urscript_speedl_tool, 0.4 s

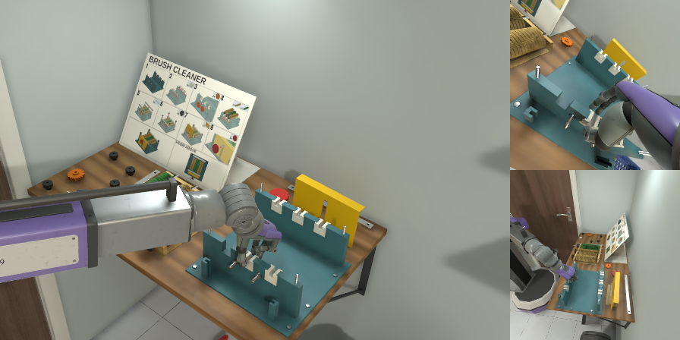R 30 855 846, -10 99 -10, 59 13 79, 33, tips 15 24 121, 24 72 123, 6 71 123, -8 30 71, -17 31 63. Base. Camera 955, 3 59 81, 100 -5 0

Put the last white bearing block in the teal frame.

speedl(in_tool([0.063, -0.023, -0.111, 0.00, 0.00, 0.00]), a=5)
rq_move(165)
set_thumb([0.000, 0.002, 0.003])
set_index([0.000, 0.000, 0.000])
set_middle([0.000, 0.000, 0.000])
set_ring([-0.002, 0.004, 0.013])
set_little([0.000, -0.001, 0.006])
set_base([0.000, 0.000, 0.000])
